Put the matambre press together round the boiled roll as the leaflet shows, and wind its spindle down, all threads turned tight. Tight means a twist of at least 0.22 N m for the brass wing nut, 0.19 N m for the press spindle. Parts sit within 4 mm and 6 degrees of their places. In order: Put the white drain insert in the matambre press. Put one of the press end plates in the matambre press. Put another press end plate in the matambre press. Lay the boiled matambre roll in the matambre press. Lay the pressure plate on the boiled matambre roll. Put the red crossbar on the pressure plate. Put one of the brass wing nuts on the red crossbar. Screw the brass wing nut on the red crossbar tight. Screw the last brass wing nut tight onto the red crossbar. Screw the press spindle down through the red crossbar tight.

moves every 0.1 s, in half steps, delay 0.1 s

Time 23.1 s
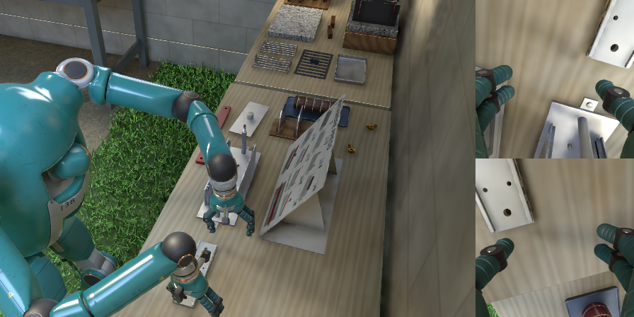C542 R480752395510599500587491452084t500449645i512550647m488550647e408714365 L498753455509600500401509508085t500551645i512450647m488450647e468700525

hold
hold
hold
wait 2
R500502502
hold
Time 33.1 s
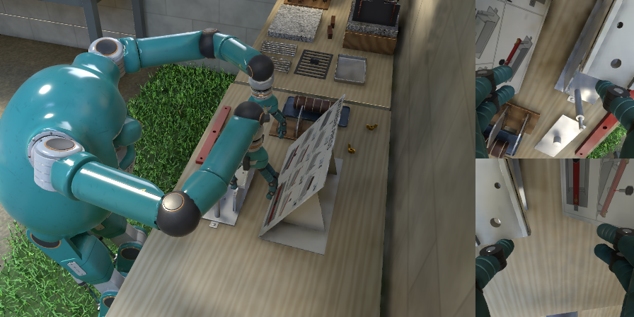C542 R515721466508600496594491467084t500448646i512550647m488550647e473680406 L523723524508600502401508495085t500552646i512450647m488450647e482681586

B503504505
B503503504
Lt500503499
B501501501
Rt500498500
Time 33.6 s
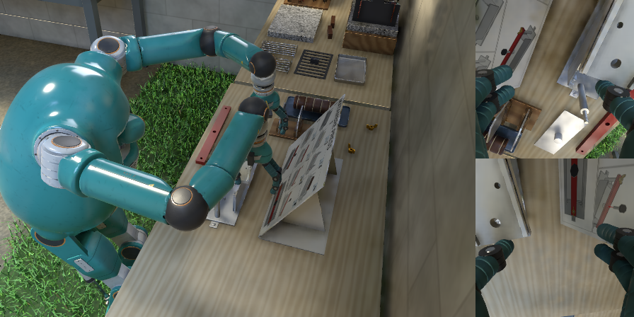C542 R517721470508600496594491468084t500449645i512550647m488550647e476680409 L524723528508600502401508493084t500551646i512450647m488450647e483681590

Lt500504499
hold
hold
R486510520502508500500 L494510501498502499500t500504500
R471526534502512500500 L487526514498506499500
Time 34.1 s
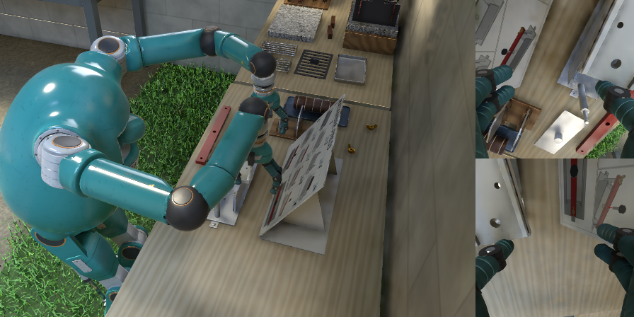C542 R516723471508600496594491467084t500449645i512550647m488550647e476680410 L524724529509600502401509494084t500551645i512450647m488450647e482681591

R456538548504516499500 L484540527498510500500t500504500
R450546554504520499500 L481548532498514500500
R453552551502520500500 L480554528496514501500
R461554543502516501500 L485556522498510500500
R476560529 L490560511498504500500
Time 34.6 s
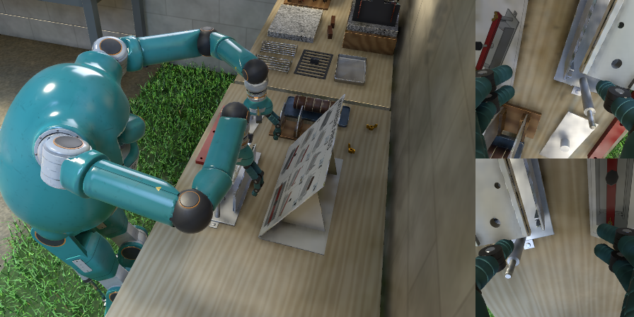C542 R505736482508600495589491455084t500448645i512550647m488550647e478688414 L520738538509600500401509507085t500552645i512450647m488450647e478688602

R491562515502506500500 L494564500498500500500
R498564509t500498501 L497566495
R500560508504504499500 L499562494
R500550508 L499554494
R500538506 L498540492498498500500
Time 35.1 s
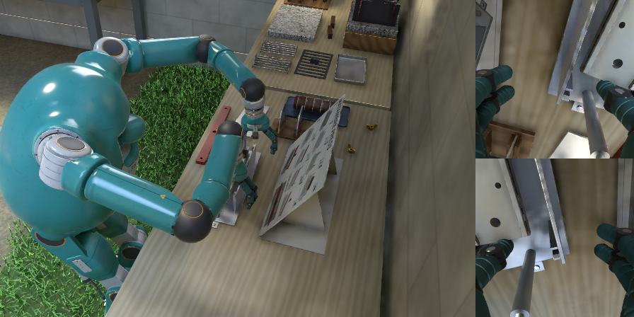C542 R504751483508600495588491454085t500448646i512550647m488550647e478696415 L520753539509600500401509508085t500552645i512450647m488450647e476695603

R501520506 L496522493t500502500
Rt500499499
R501498506 L498500492
hold
R501498506 L496500493
R507504504 L492504494
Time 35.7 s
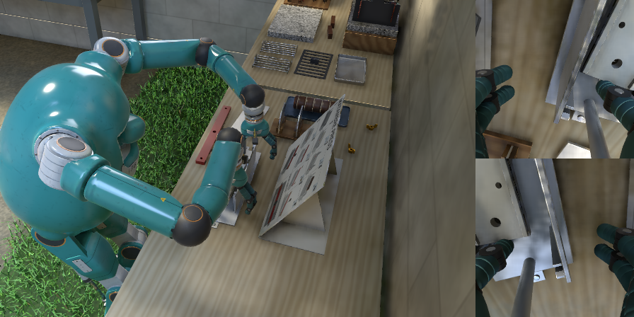C542 R504756483508600495588491454085t500448646i512550647m488550647e477699415 L519757539509600500401509508085t500552646i512450647m488450647e476698603

R515510500 L488510495
R511514503 L490514494
R505514505e501500504 L494514493
R501512506 L496514493
R501508506 L498510492
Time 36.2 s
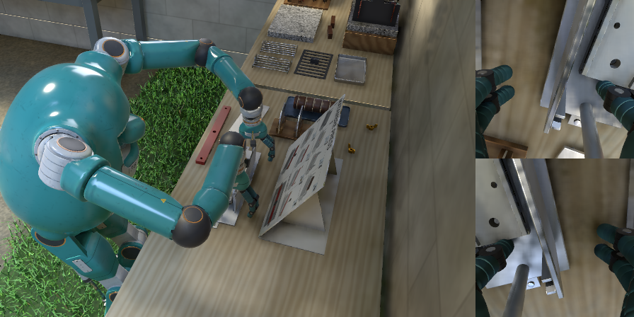C542 R505759482508600495588491454084t500448646i512550647m488550647e477700415 L518760539509600500401509508085t500552646i512450647m488450647e475699603

R501506506 L498506492
hold
hold
R497502497 L501500504t500502500
R495496489 L503494512
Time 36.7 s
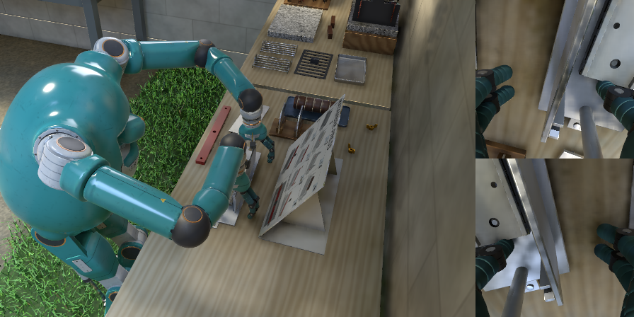C542 R506760482507600496588492454084t500449645i512550647m488550647e477700415 L518761539509600500401508508085t500552646i512450647m488450647e475700603

R497474488 L503474512
R499448494 L503450505t500499500
R501432498t500501500 L500436500t500498500
R501426498t500505500i500496500m500497500 L500430498t500495500i500504500m500504500
R503412495497498497500t500506500m500496500 L502414500500496498500t500495500
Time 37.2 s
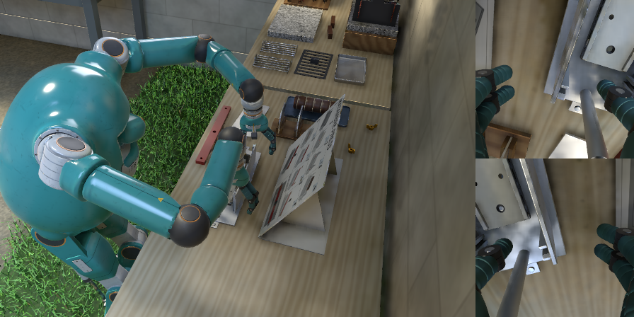C542 R505748481508600496588491453085t500448645i512550647m488550647e477694412 L518750541509600500401509507085t500552646i512450647m488450647e475693605

R510402489495494489500t500509500i500495500 L504408499499486494500t500492500i500505500m500505500
R524410473493484471500t500503500i500495500m500496500 L509420494494460483500t500492500i500505500m500505500
R539428457488474453500t500505500i500492500m500492500 L514442488491434471500t500495500i500508500m500508500
R545434448486468444500t500507500i500495500m500490500e468454448 L517456485489420466500t500493500i500505500m500505500
R546436445485466440500t500508500i500492500m500488500e460460440 L519462485487418464500t500491500i500508500m500508500
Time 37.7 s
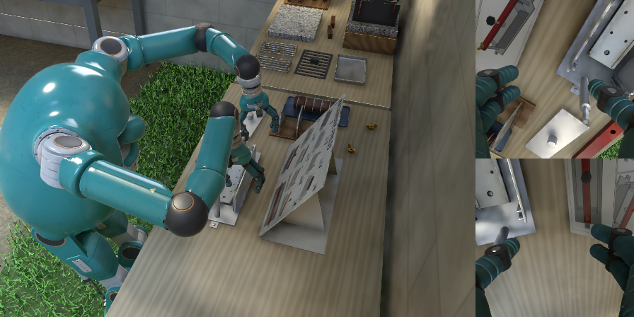C542 R510727475529595493588470464071t500455645i512543647m488544647e475683407 L521731540521598500405521478069t500543646i512457647m488457647e476685605

R546438447485468442500t500507500i500494500m500494500e453470436 L520466489487418464500t500500499i500501500m500501500
R543444450486470446500i500495499m500497499 L521472493489418466500t500494499i500507499m500507499e516478467
R537450458488474453500i500497500m500497500 L521474503489418464500t500497500i500503500m500503500e513454468
R525466469492482467500t500510500i500490500m500489500 L522486513489418464500t500488500i500511500m500511500e509442471
R513482484496490483500t500512500i500488500m500488500 L523498525489418464500t500489500i500512500m500512500e508446473
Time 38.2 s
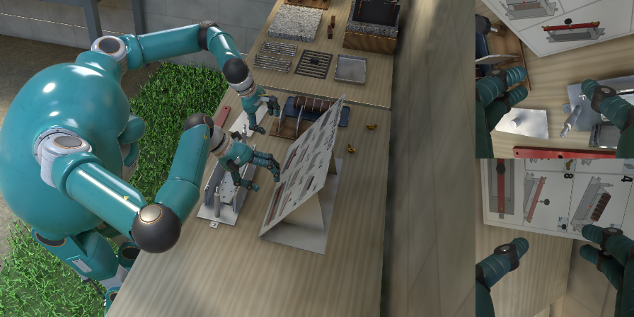C542 R523710461574567496567426495053t500464645i512535646m488534647e462675391 L527722538545587519458539418053t500535645i512465646m488465646e479679598

R505494497t500512500i500488500m500488500 L524504537487420464500t500488500i500512500m500512500e506454474
Rt500505500i500490500m500495500 L523514550487420466500t500495500i500505500m500505500e504464476
Rt500505500i500495500m500495500 L525520558489420466500t500491497i500507498m500507498e504468474
Rt500502500i500499500m500498500 L525526568489420464500t500498500i500503500m500503500e504478476
Rt500510497i500495498m500492498 L525532576489420464500t500498501i500504500m500504500e504492484
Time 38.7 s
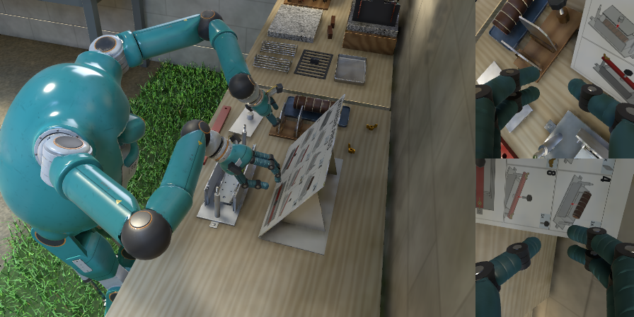C542 R525707459579561498561421499025t500477646i512520647m488520647e459675388 L533725550546574548539532414026t500521645i512478646m488478646e481668591

Rt500502500i500498500m500499500 L526536578487422466500t500499500i500501500m500501500e505508488
R500500500t500505499i500495499m500496499 L525534574490426468500t500486495i500511497m500511497
Rt500497501i500501501m500502501 L519526559491440473500t500497500i500502500m500502500
Rt500498501 L513522544493456481500t500492497i500507498m500507498
L508508523497476488500t500507503i500496502m500496502
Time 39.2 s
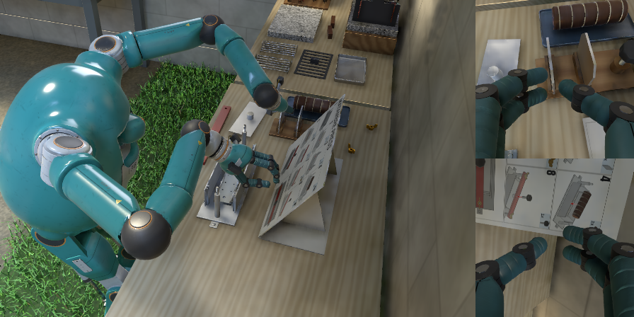C542 R525707459579561498561421499017t500483645i512517646m488516646e459675388 L540734571524569569593504464010t500513643i512485645m488485645e483672588

L502502508
hold
hold
hold
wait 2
R500500498
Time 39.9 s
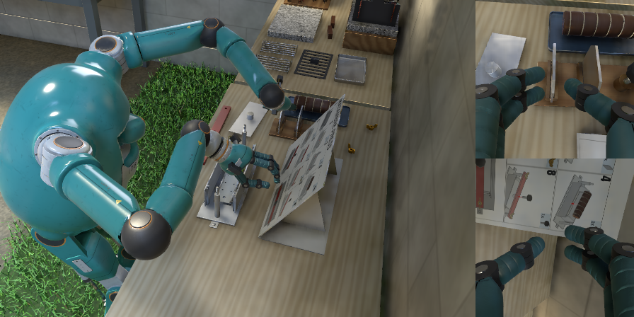C542 R525707459579561498561421499019t500481646i512518647m488517647e459675388 L540735573521568570596500470019t500519645i512482647m488482647e483672588

hold
hold
hold
L500516500500498500500
L501532504
R500500500 L505536511500498500500
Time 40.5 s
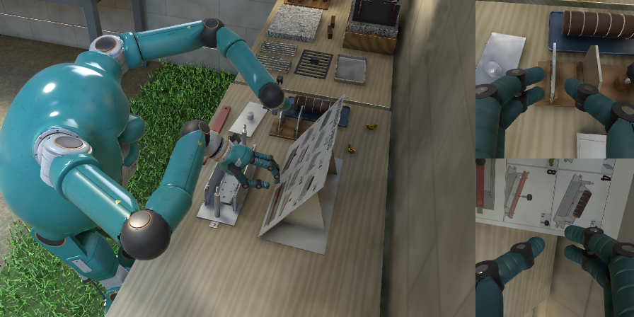C542 R525707459579561498561421499019t500481646i512518647m488517647e459675388 L540736573521568570596500471019t500519645i512482647m488482647e483673588

L507528521
L506526525
L508524525
L508524525
L506522523
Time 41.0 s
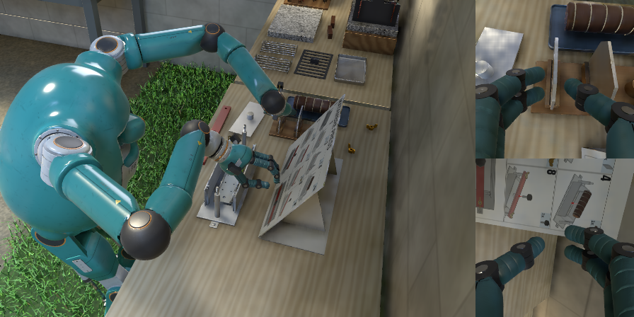C542 R525707459579561498561421499019t500481646i512518647m488517647e459675388 L542745579520568570596500472019t500519645i512482647m488482647e483678590

L503512514
hold
L500500500
hold
Lt500496500i500504500m500504500
Lt500495500i500505500m500505500
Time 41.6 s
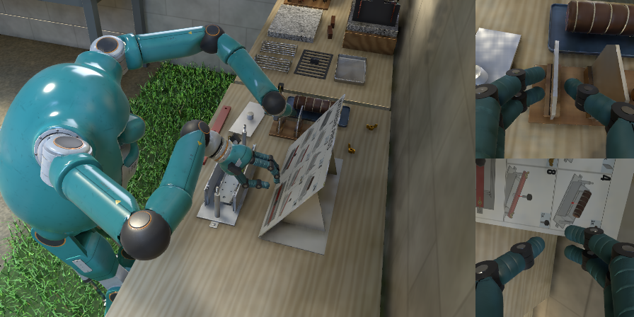C542 R525707459579561498561421499019t500481646i512518647m488517647e459675388 L543747582520568570596500472019t500518645i512482647m488482647e482679591

Lt500495500i500505500m500505500
Lt500495500i500505500m500505500
Lt500495500i500505500m500505500
Lt500495500i500505500m500505500
Lt500495500i500506500m500506500
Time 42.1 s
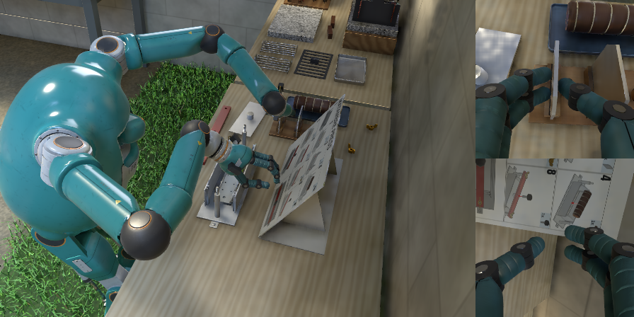C542 R525707459579561498561421499019t500481646i512518647m488517647e459675388 L543747582520568570596500472002t500510645i512490647m488490647e482679591

Lt500501500i500506500m500506500
Lt500496498i500504498m500504498
Lt500487493i500508495m500509495
Lt500478489i500512493m500513493
Lt500479489i500514493m500514493
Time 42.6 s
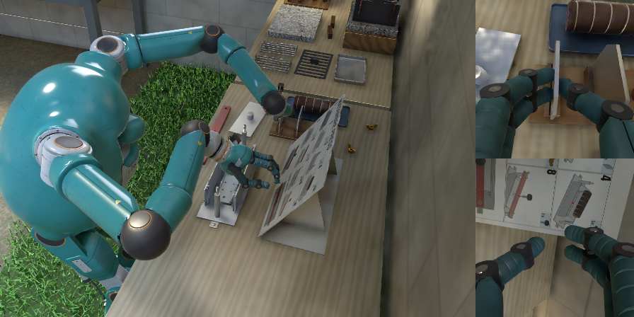C542 R525707459579561498561421499019t500481646i512518647m488517647e459675388 L543747582520568570596500472000t500509645i512493646m488493647e482679591

Li500515493m500515493
Lm500515492
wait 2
L500480500
L498458499
L493446496500508500500
L487444489500518500500
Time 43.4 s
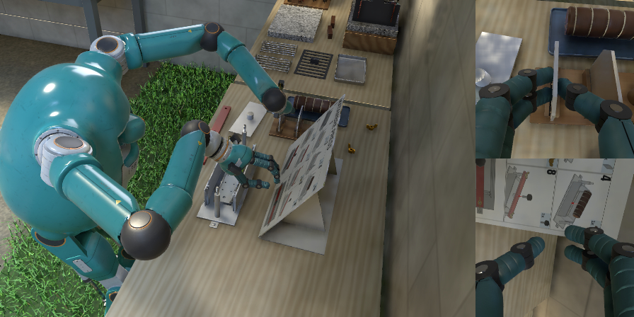C542 R525707459579561498561421499019t500481646i512518647m488517647e459675388 L543741581521568570596500471000t500508645i512493646m488493646e481675593

L475438482500532500500
L463430474500546500500
L458422471500554500500
L457422470500556502500
L458424471502554501500e447444552
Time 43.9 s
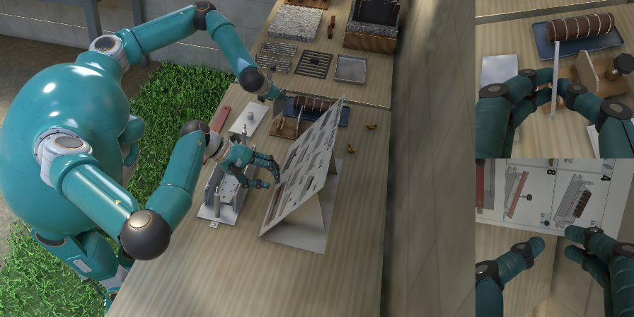C542 R525707459579561499561421499019t500481646i512518647m488517647e459675388 L535722575547568556577500437000t500508645i512493646m488493646e471661607

L463432474502550500500
L470446481500540500500
L480462486500526502500
L490480492500514502500
hold
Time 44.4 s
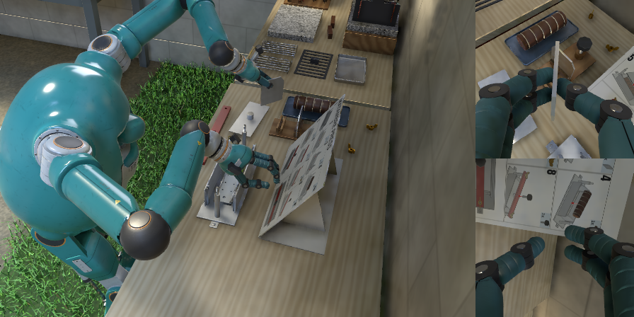C542 R525707459579561498561421499019t500481646i512518647m488517647e459675388 L527707569564568536549500413000t500508645i512493646m488493646e461653616

hold
hold
B500501500
B502505500
B504510500
B506515500
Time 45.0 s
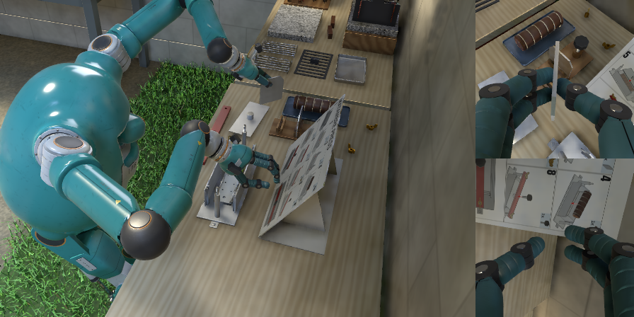C542 R525707460579561499561421499019t500481646i512518647m488517647e460675390 L527707570564568535548500412000t500508645i512493646m488493646e462653618

B508519500
L500500502 B509523501
B510527501
B512531500
B513533500
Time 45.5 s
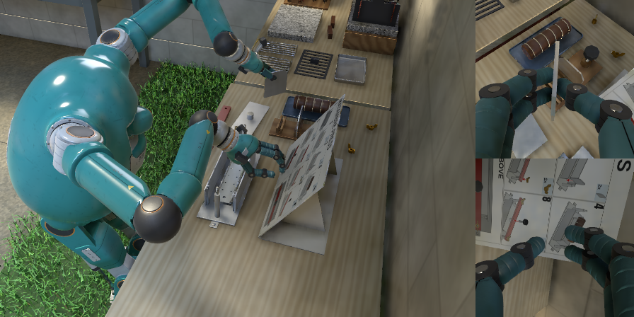C542 R530707470579561499561421499019t500481646i512518647m488517647e464675400 L531707581564568535548500412000t500508645i512493646m488493646e466653628

B514535501
B514536501
B514537500
B514536500
B514536501
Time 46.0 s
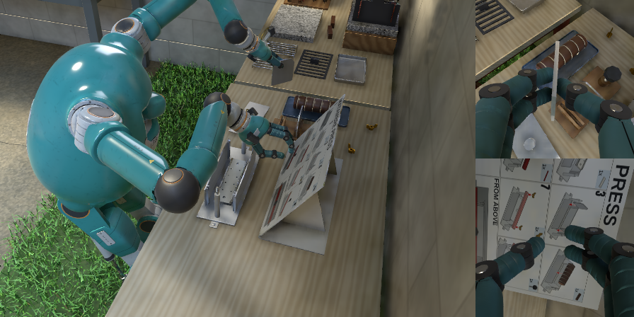C542 R538707490579561499561421499019t500481646i512518647m488517647e472675419 L539707600564568535548500412000t500508645i512493646m488493646e473653647

B514534501
B513531500
B511528500
B510525500
B508522500
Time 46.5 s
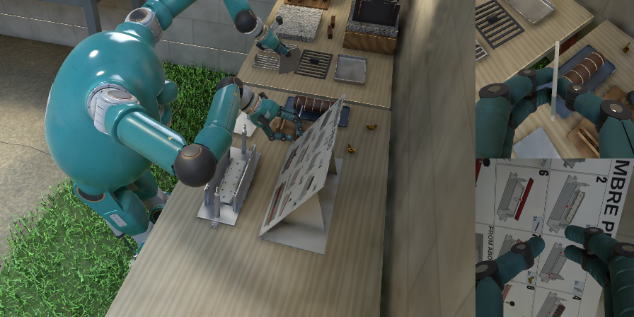C542 R546707510579561499561421499019t500481646i512518647m488517647e481675440 L547707620564568535548500412000t500508645i512493646m488493646e481653668

B507517500
B505513501
B503508501
hold
hold
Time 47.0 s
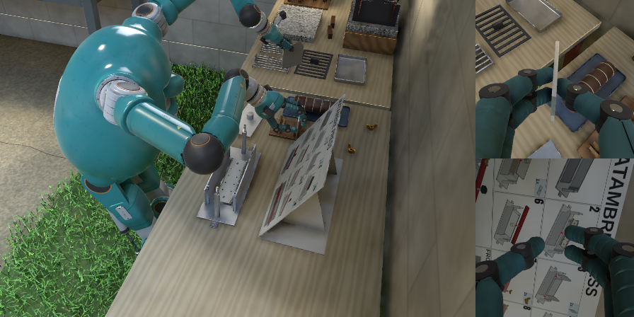C542 R549707518579561499561421499019t500481646i512518647m488517647e483675446 L550707628564568535549500413000t500508645i512493646m488493646e484653675

hold
hold
hold
hold
hold
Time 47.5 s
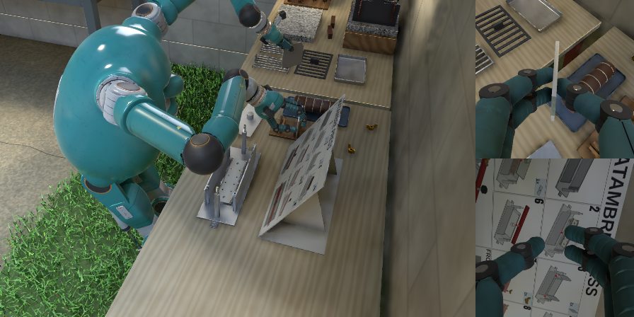C542 R549707517579561499561421499019t500481646i512518647m488517647e483675446 L550707627564568536549500413000t500508645i512493646m488493646e484653674

R500502502502500501500
R503512522511498510500
R507524546521498519500
R510538565530498530500
R514546579538496538500
